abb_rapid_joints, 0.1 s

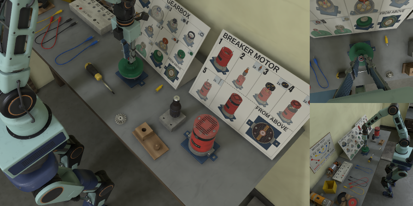R joints -3 24 0 110 0 46 -1, 483 27 127, 0 0 -100, 8 -100 0, 21. Torso joints 388. Base. Camera 16 -643 1005, 37 41 -84, 74 -67 0
MoveAbsJ [-3.1,24.4,0.5,110.0,-0.4,45.5,-1.0], vmax, fine, tool0;
g_MoveTo 20.8;
Set_torso [388.4];
Set_base [0.0,0.0,0.0];

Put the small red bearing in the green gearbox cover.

MoveAbsJ [-3.1,24.8,0.5,110.2,-0.4,44.9,-1.0], vmax, fine, tool0;
g_MoveTo 0.5;
Set_base [0.0,-0.2,0.0];
